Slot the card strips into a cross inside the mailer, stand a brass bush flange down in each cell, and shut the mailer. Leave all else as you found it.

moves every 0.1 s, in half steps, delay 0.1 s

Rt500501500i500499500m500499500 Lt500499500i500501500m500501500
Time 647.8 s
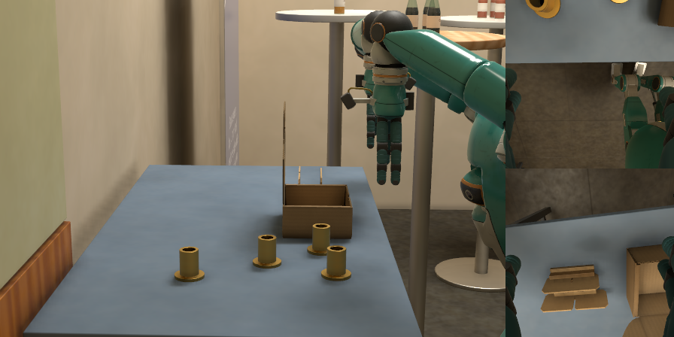C513 R568588707500600500489500401126t500425646i512574647m488574647e576543780 L559583613500600500511500599126t500575645i512426647m488426647e606554562

R492502505497490501500t500509500i500491500m500491500 L498502510500496500500t500491500i500509500m500509500
R480506514496476500500t500512500i500488500m500488500 L496504526500488500500t500488500i500512500m500512500
R469510525491464501500t500511500i500489500m500489500 L490508554503476499500t500489500i500511500m500511500
R461514530489454502500t500508499i500490499m500490499 L485514580503464497500t500492500i500511500m500511500
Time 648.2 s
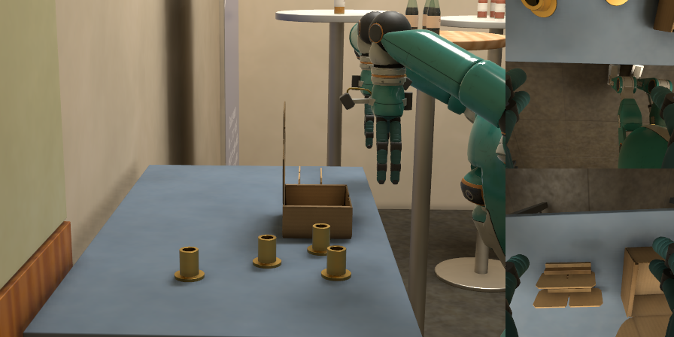C513 R565589708500600497501497400111t500435646i512563647m488563647e576545782 L558584616500600500505500600112t500565646i512436647m488436647e604553563

R456514531488450504500t500506500i500489500m500489500 L480518597503456497500t500494500i500511500m500511500
R456514531488450504500t500506500i500489500m500489500 L479518606503452497500t500494500i500511500m500511500
R456514532489448507500t500506500i500488500m500488500e508532535 L481518608503448497500t500494500i500511500m500511500e425478557
R456514532489448507500t500507500i500489500m500489500e511528532 L481520608503448497500t500493500i500511500m500511500e429476563
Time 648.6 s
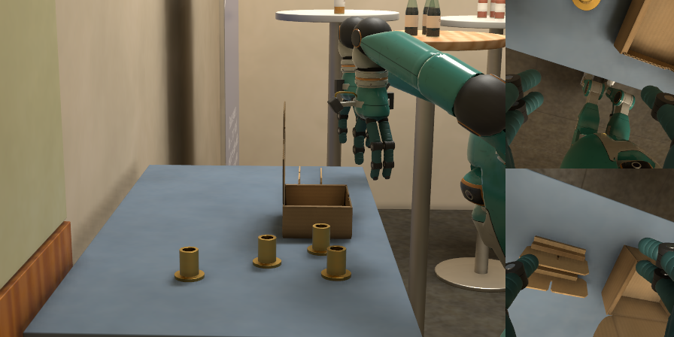C513 R556592715501599488537489408090t500443646i512551647m488551647e576554790 L554588638502600502472498596091t500557646i512449647m488449647e589550571

R456514531488448508500t500508500i500489500m500489500 L479518607503450497500t500492500i500511500m500511500e433478571
R456514531488450510500t500509500i500488500m500488500 L479518607503450497500t500492500i500511500m500511500
R458514531488450510500t500509500i500488500m500488500 L479518607503448497500t500491500i500512500m500512500
R458514531488450510500t500509500i500488500m500488500 L481518608503448497500t500491500i500512500m500512500
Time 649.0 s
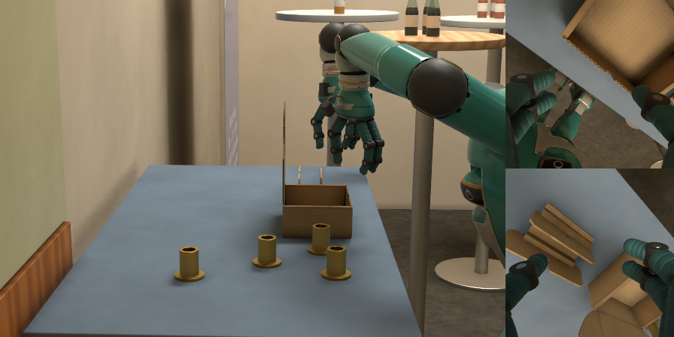C513 R546595721501598479569484430067t500453646i512537647m488537647e578561797 L550592661503600505438498579068t500548646i512462647m488462647e574545587

R456516531489448513500t500508500i500488500m500488500 L480518610504450495500t500491500i500512500m500512500
R456514531488448515500t500511500i500494500m500494500 L478518609504450495500t500490500i500511500m500511500e457490591
R456514531487450517500t500512500i500494500m500494500 L479520607502450494500t500488500i500506500m500506500e465490592
R456514531487452517500t500512500i500496500m500496500 L481518608502450494500t500488500i500504500m500504500e470492596
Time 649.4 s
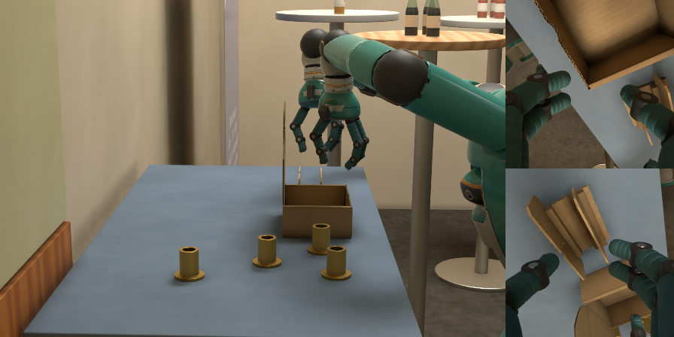C513 R537598728502595470592487462044t500464646i512525647m488525647e579568800 L545596685504600508413500550043t500536646i512476647m488476647e563543606

R460512528488456515500t500503499i500498499m500498499 L482518604502452494500t500497499i500502499m500502499e477496594
R466510523491462514500t500508498i500492498m500492498 L482518600501454496500t500492498i500508498m500508498
R479508516494474511500t500505500i500499500m500499500 L484516582501462496500t500494500i500501500m500501500
Rt500508498i500496499m500496499 L489508558503472497500t500492498i500504499m500504499
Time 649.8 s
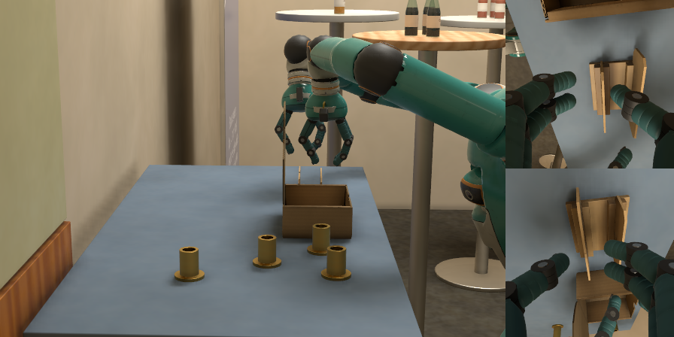C513 R529601733502593463600495493028t500474645i512519646m488520646e580573802 L541600708505599510402504517028t500526645i512481646m488481646e557542627

Rt500516495i500490497m500490497 L493504529503484499500t500485495i500509497m500509497
Rt500500501i500502501m500502501 L498502510t500500501i500497500m500497500
R498500499 L499500502t500504502
Ri500507502m500507502 Li500493502m500493502
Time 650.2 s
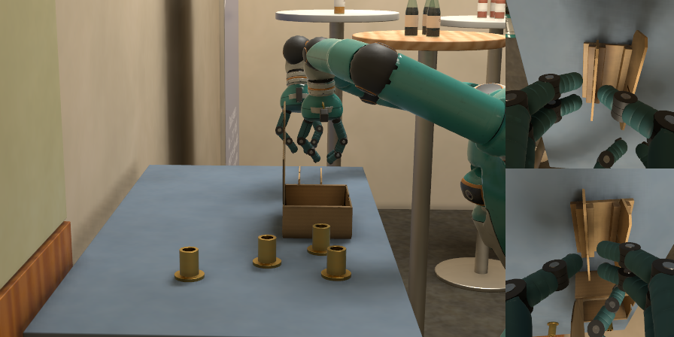C513 R528601734502593462600496495017t500483644i512516645m488516645e580573802 L540601714505599512400505507017t500518644i512484645m488484645e556543635

R500500500t500499501i500500501m500500501 Lt500501501i500498501m500498501
R501508503t500505500i500495500m500495500 L499510502t500496501i500503501m500503501
R500522506 L496524505t500495500i500504500m500504500
R496534509t500505500i500494500m500494500e505510508 L493536506t500494500i500505500m500505500
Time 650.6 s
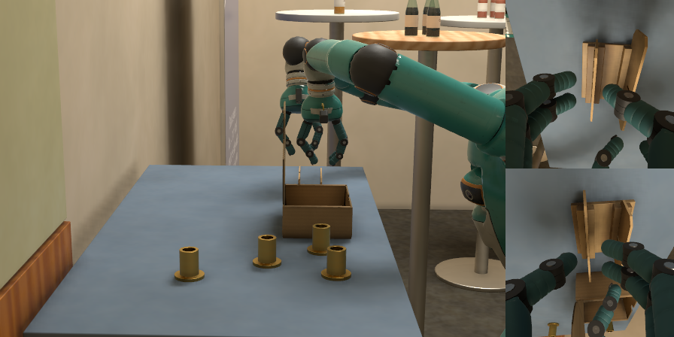C513 R528602734502593462600496495020t500481646i512518647m488518647e580573802 L540602714505599512400504508022t500520646i512481647m488481647e556543635

R497540507t500505500i500495500m500495500e505512508 L496542505t500494500i500505500m500505500
R499538504t500505500i500495500m500495500e507516509 L499540502t500494500i500505500m500505500
R500534500t500505500i500494500m500494500 L500532500t500494500i500505500m500505500
R500524500t500505500i500494500m500494500 L500524500t500494500i500505500m500505500
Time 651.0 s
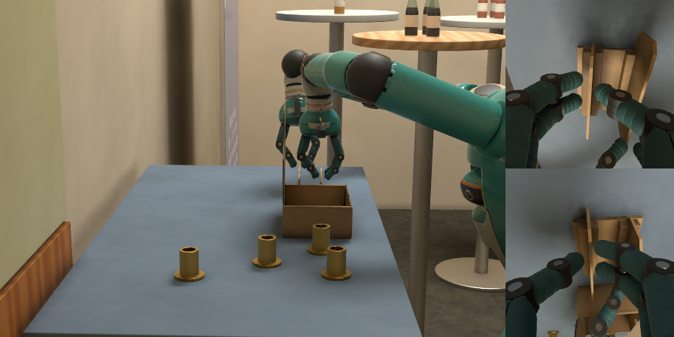C513 R528610735502593462600496495008t500487646i512512647m488512647e581576804 L539610715505599512400504508009t500513646i512486647m488486647e555547636

R500516500t500505500i500494500m500494500 L500516500t500494500i500505500m500505500
Rt500505500i500495500m500495500 L500508500t500495500i500505500m500505500
Rt500502499i500498499m500498499 Lt500499500i500505500m500505500
Rt500505497i500496497m500496497 Lt500497498i500502499m500502499
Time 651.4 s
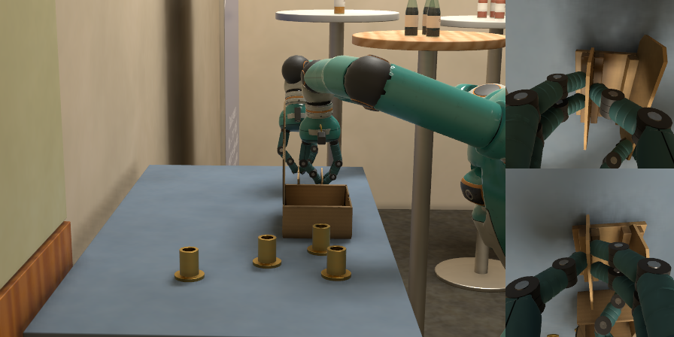C513 R528613735502593462600496495000t500490646i512507648m488507648e582578805 L539613715505599512400504508000t500508646i512491647m488490647e554549636

R500504500t500508495i500493496m500494496 Lt500493496i500504497m500504497
Lt500490495i500505497m500505497
R500490500t500508497m500494498 L500490500i500506497m500506497
R500472500t500508497 L500472500
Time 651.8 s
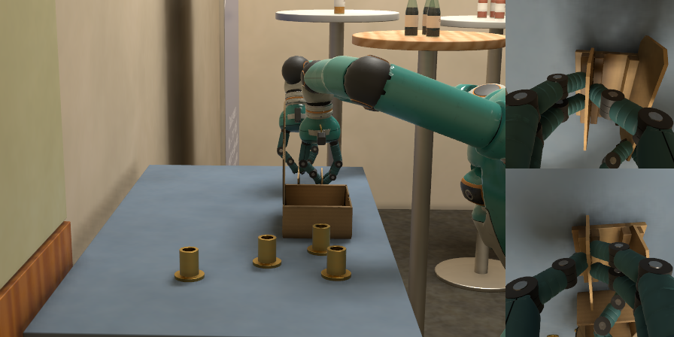C513 R528613735502593462600496495000t500491645i512507646m488507646e582578805 L539613715505599512400504508000t500507645i512491646m488491646e554549636

R501448498 L497448490
R500430500 L497430475
R500440500 L498432448500496500500
R501472498 L499450418498488499500
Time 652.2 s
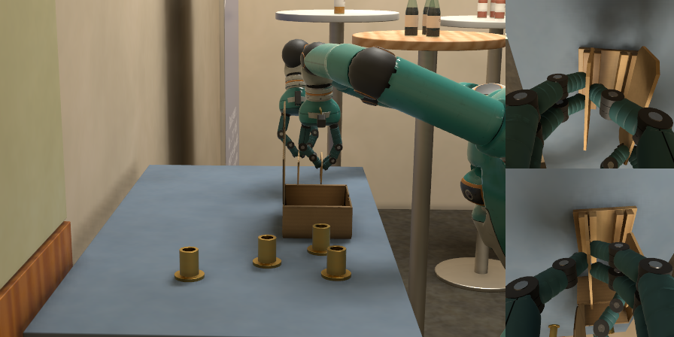C513 R528601735501593462600496495000t500491645i512507646m488507647e581574803 L538601711505599512400504507000t500507645i512491646m488491646e556545633

L499452406498474499500
R500500500 L503436413496462499500e536462426
R500496494 L508432417496452499500
R503492480 L510444416496446500500
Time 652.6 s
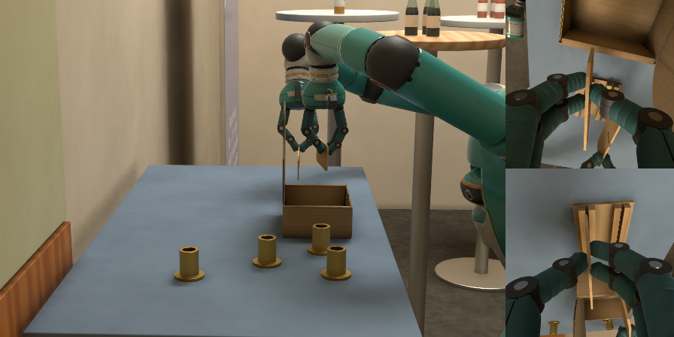C513 R528599735502593462600496495000t500491645i512507646m488507647e580573803 L539589692503599512401504485000t500507645i512491646m488491646e561538617

R507486460e489486483 L509464414496444500500
R511480438 L511482414496446499500
R515478420500498500500 L511498414496446499500
R519482411 L510512412498444499500
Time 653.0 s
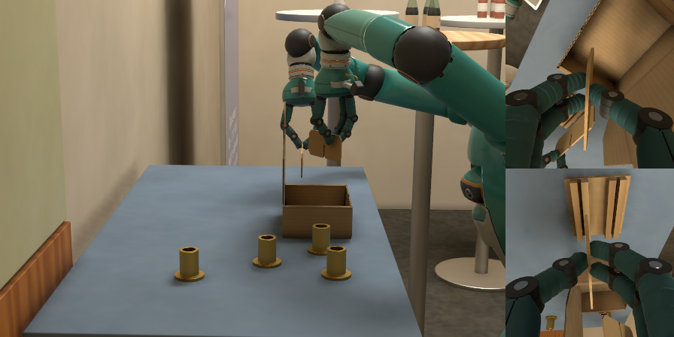C513 R530596725502593462600496495000t500491645i512507646m488507647e577570799 L541582674498600510416504447000t500507645i512491646m488491646e570534602

R520484407 L507522413499444502500e536530428
R519488405e471484442 L506528415499444502500
R515496403e471484436 L503534413500446500500
R509500403e472490432 L500536415500446500500
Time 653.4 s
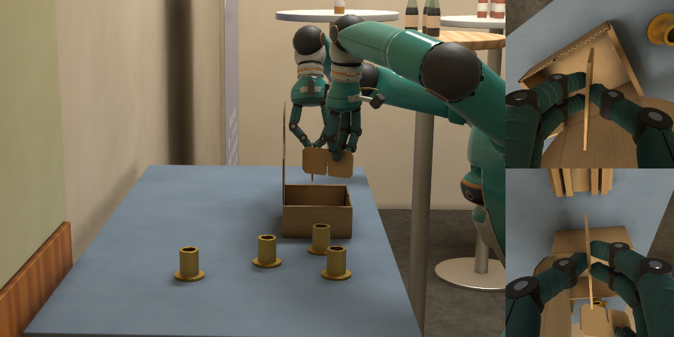C513 R534593705502593463600496496000t500491645i512507646m488507647e571568787 L542587655493599508445503417000t500507645i512491646m488491646e579539586

R503508407500498500500e477494431 L496538415502444501500
R496510415 L491532415501446503500
R494510431 L489526427501454503500
R494514455 L491522445502466501500
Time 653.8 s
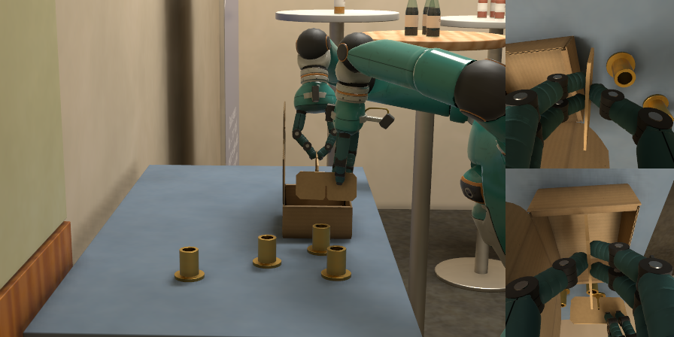C513 R534595685503593463600496497000t500491645i512507646m488507647e565565772 L541595636489599506482504402000t500507645i512491646m488491646e589544573

R495504474 L494510470500480500500
hold
hold
L500498500499500502500
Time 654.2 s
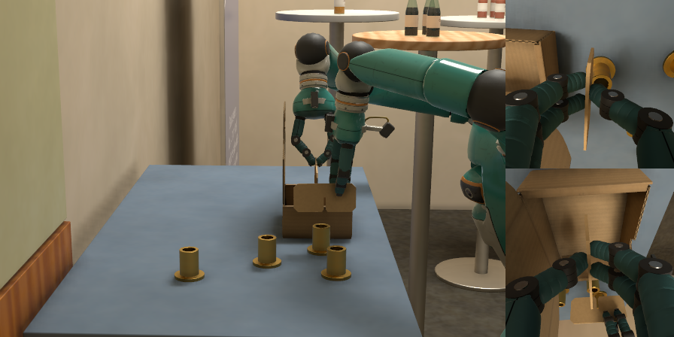C513 R534596680502593463600496497000t500491645i512507646m488507647e564566766 L540597630489599505495504400000t500507645i512491646m488491646e593548570

hold
L500500500
R500508504498500499500
R500520506 L500500504
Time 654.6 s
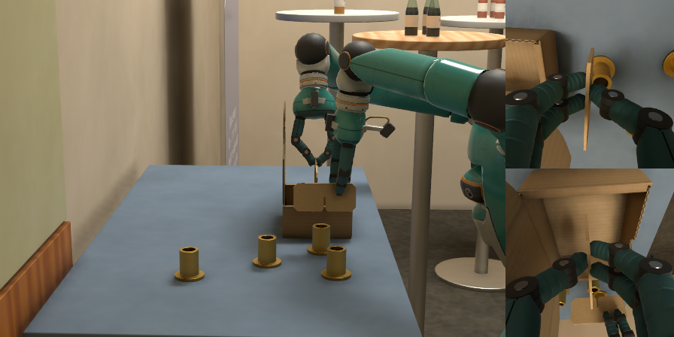C513 R534596681502593463600496497000t500491645i512507646m488507647e564566766 L540597630488599505495504400000t500507645i512491646m488491646e593548569

R500540504498500499500 L504496517
R500556500 L510492531
R500564500 L515490557
R500562500 L517490579
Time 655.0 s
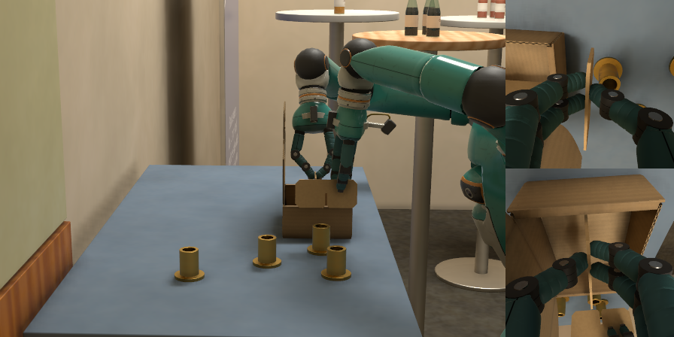C513 R534605681503592462600496497000t500491645i512507646m488507647e564571768 L542596635488599505495504400000t500507645i512491646m488491646e592547571

R499546502e500520511 L510496593
R500528500 L501504599e445470567
R499514502 L496508595
R500502500 L494506583
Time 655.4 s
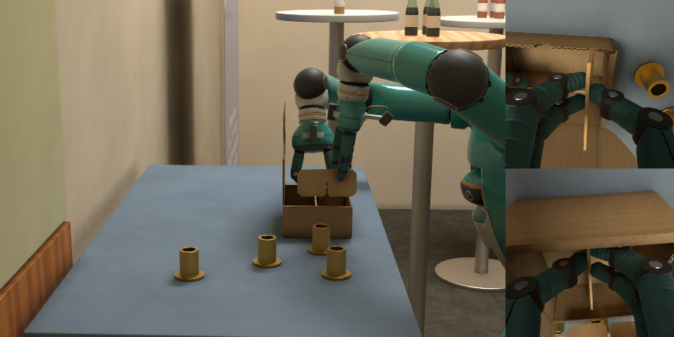C513 R534614681503592461600495497000t500491645i512507646m488507647e564577770 L543595656488599504494504400000t500507645i512491646m488491646e581541582

Ri500494498m500493497 L496508562
L495506541
L497504518
hold
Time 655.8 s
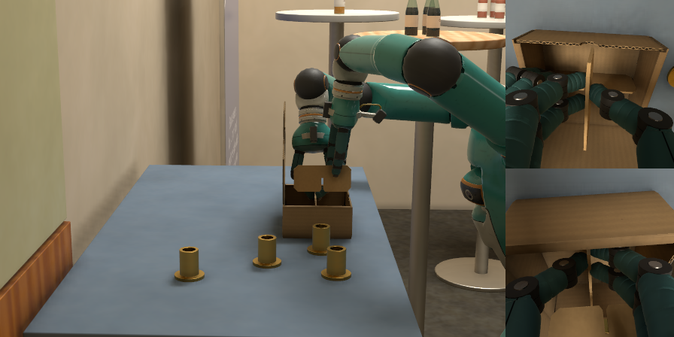C513 R534614681503592461600496497000t500491645i512507647m488507647e564577770 L542597668488599505494504400000t500507645i512491646m488491646e573538594

L500498500
hold
L500500500
hold
L492504499503500499500
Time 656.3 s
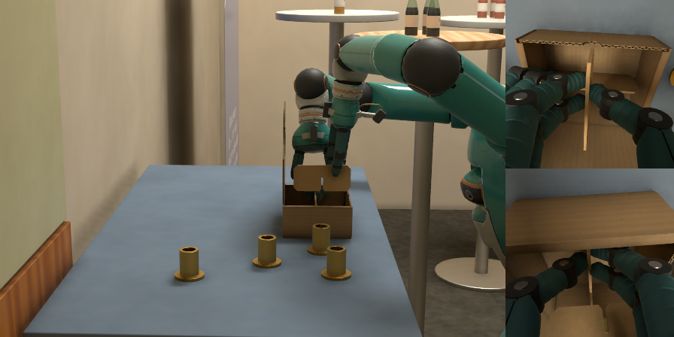C513 R534614681503592461600496497000t500491645i512507647m488507647e564577770 L542597668488599505494504400000t500507645i512491646m488491646e573538594

L481510499507502498500
L480518501508502501500
L491524501504500501500
L498524499
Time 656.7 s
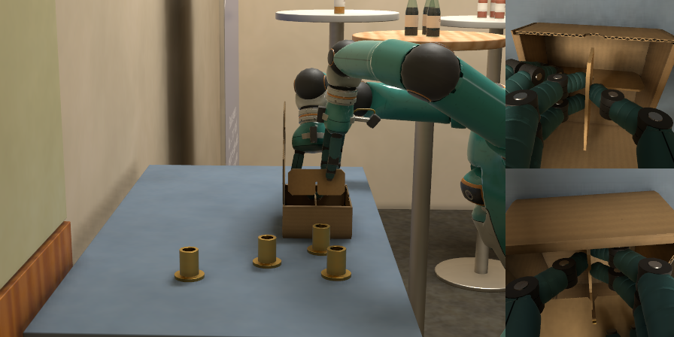C513 R534614681503592461600496497000t500491645i512507647m488507647e564577770 L539600668488599509493508401000t500507645i512491646m488491646e572540593

L500526500
L500528500
L500528500
L500520500
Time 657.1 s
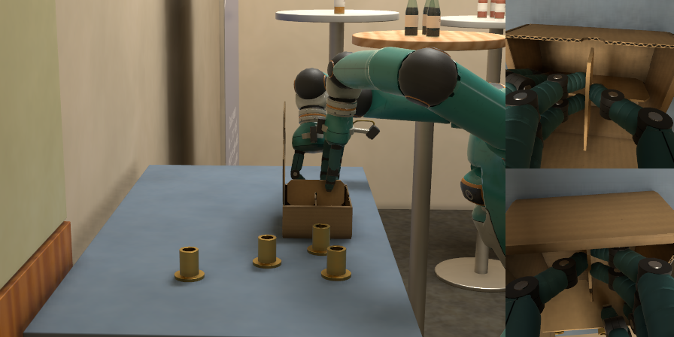C513 R534614681503592461600496497000t500491645i512507647m488507647e564577770 L539605668488599509494508401000t500507645i512491646m488491646e571542593

L500510500
hold
Lt500493497
Rt500507497
Rt500504499i500497499m500497499
Rt500499500i500501500m500501500
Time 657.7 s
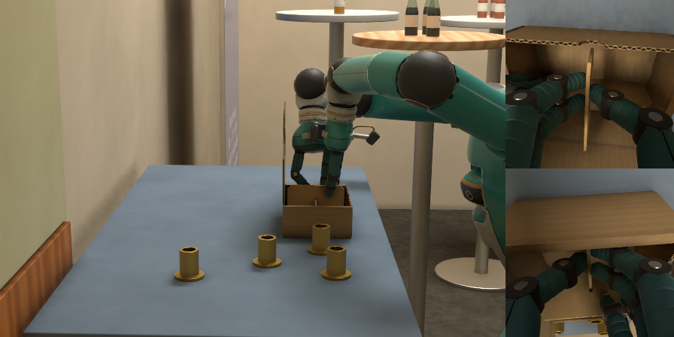C513 R534614681503592461600496497000t500491645i512507647m488507647e564577770 L539607668488599509494508401000t500507645i512491646m488491646e571543593

Rt500498500i500502500m500502500
Rt500497500i500503500m500503500
R501490503t500496500i500504500m500504500 L500502500
R503474508t500492500i500509500m500509500 L500508500
R506452517500502500500 L500514500
R509436522503508499500 L500520500
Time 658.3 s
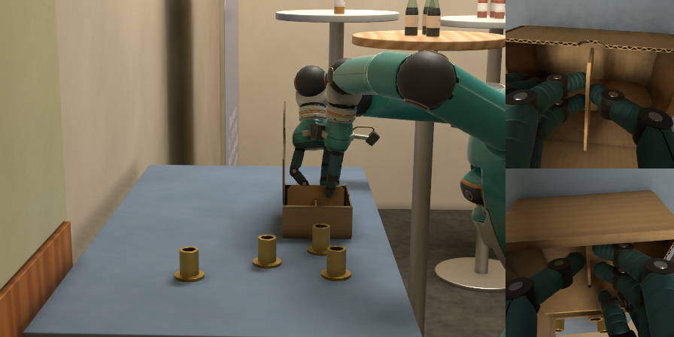C513 R534612682503592461600495497009t500486645i512512647m488512647e564576771 L539608668488599509494508401000t500507645i512491646m488491646e571543592

R513442522506522496500 L500524500e497502503
R518462522510538491500 L500524500
R518480520512548490500 L500518500
R517488517514552492500 L500514500
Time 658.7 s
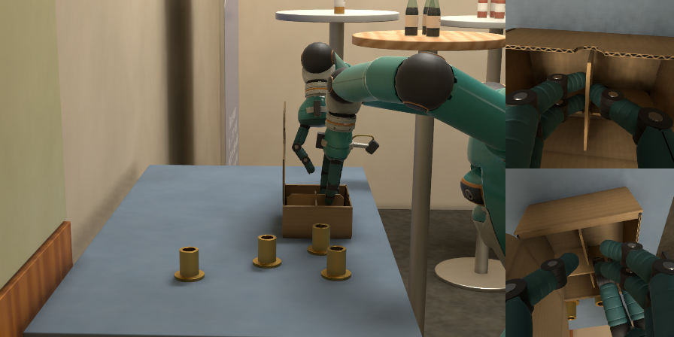C513 R537601687500594465598493480019t500481645i512518647m488518647e565568773 L539613668488599509494508401000t500507645i512491646m488491646e570544593

R517492513514554492500 L500508500
R517492513511554493500e507466498
R516492515510554495500
R517492517510554495500
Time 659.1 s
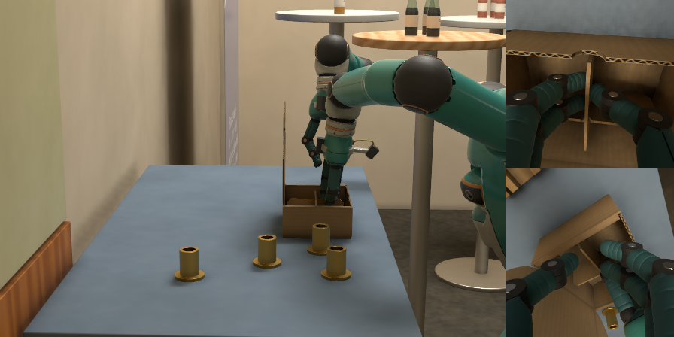C513 R540599691493597475582491443019t500481645i512518647m488518647e567562774 L539615668488599509494508401000t500507645i512491646m488491646e569545593

R518490515510554497500 L500500500
R518492515509554499500
R517492513506556502500
R516494515506556502500
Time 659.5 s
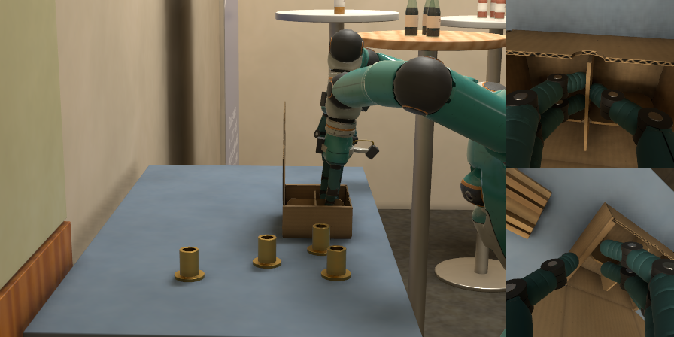C513 R544597694487598486553495415019t500481645i512518647m488518647e568556774 L539615668488599509494508401000t500507645i512491646m488491646e569545593

R516494515506550502500e508472497
R515494512504544501500e508470495
R510494508503530503500e504484495
Re501494496
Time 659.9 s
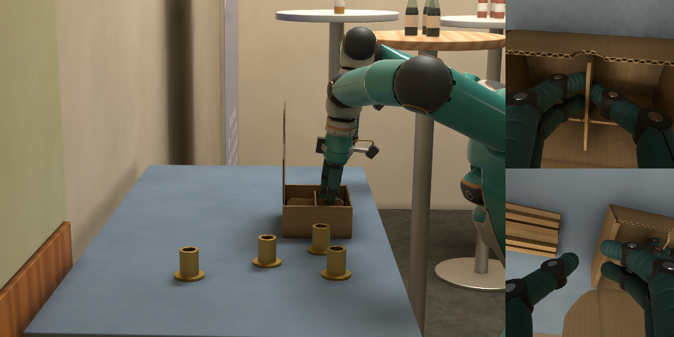C513 R547595697482598496518499402019t500481645i512518647m488518647e570550773 L539614668488599509494508401000t500507645i512491646m488491646e569544593

R500500500500502500500
hold
hold
Lt500497499i500503499m500503499
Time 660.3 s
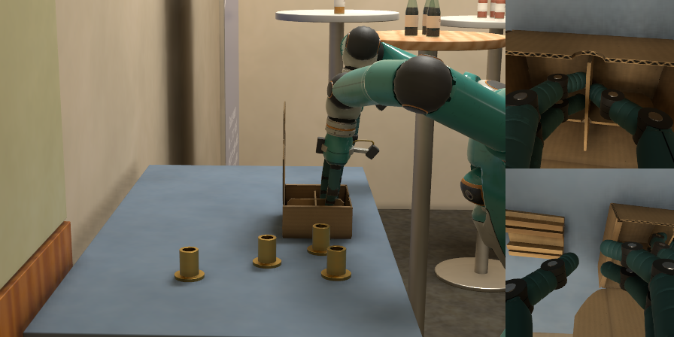C513 R547595698481598498512500401019t500481645i512518647m488518647e570550773 L539615668488599509494508401000t500508646i512491646m488491646e569545593

Lt500501500i500499500m500499500
Lt500502500i500498500m500498500
Lt500503500i500497500m500497500
L500492500t500504500i500496500m500496500
L500476500t500509500i500492500m500492500
L497458490t500509500i500494500m500494500
L493446472498498499500
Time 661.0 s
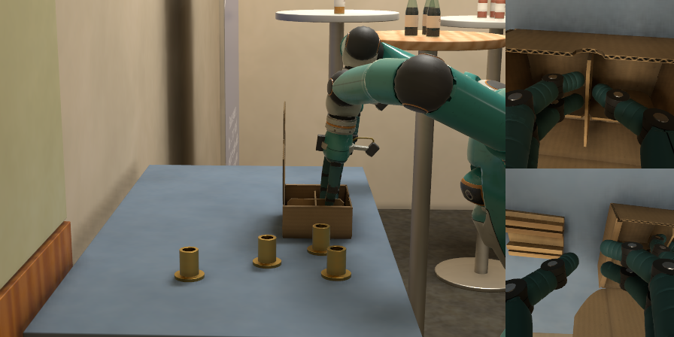C513 R547595698481598498512500401019t500481645i512518647m488518647e570550773 L539612668488599509494508401010t500513646i512486646m488486646e570544593

L484452445497494501500
L476470421497492503500
L475484407495492502500e542508450
L475486403494492504500e546508451
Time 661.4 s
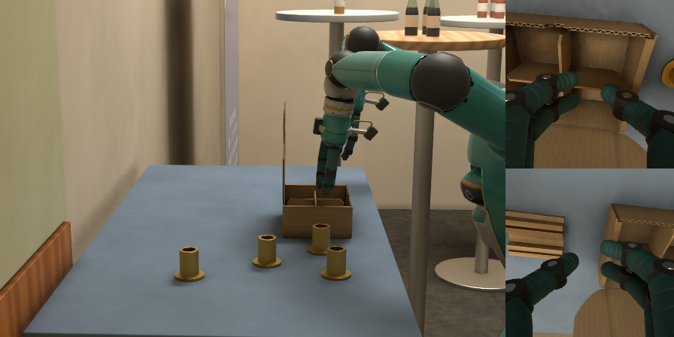C513 R547595698481598498512500401019t500481645i512518647m488518647e570550773 L536603657487599507497507400020t500519646i512482646m488482646e576544585

L473486402494492504500
L475486403494490504500
L475488407494490504500
L475488414494492504500
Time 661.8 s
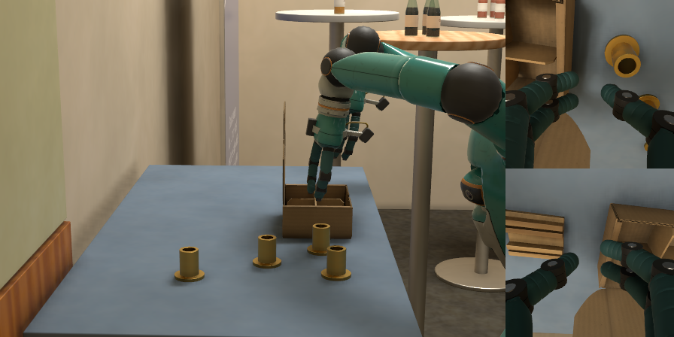C513 R547595698481598498512500401019t500481645i512518647m488518647e570550773 L530600636484599503504503400020t500519646i512482646m488482646e586546575

L481490431495494502500
L487492450497496503500
R500500500 L493496472
L497498490
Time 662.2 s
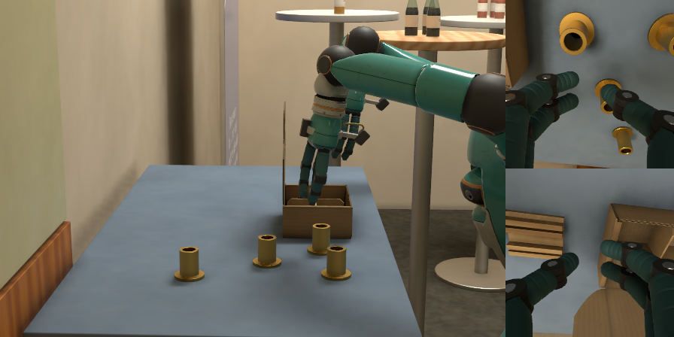C513 R547595698481598498512500401019t500481645i512518647m488518647e570550773 L526598620481598499508500400020t500519646i512482646m488482646e591549570

hold
hold
hold
L500500500 B499502499
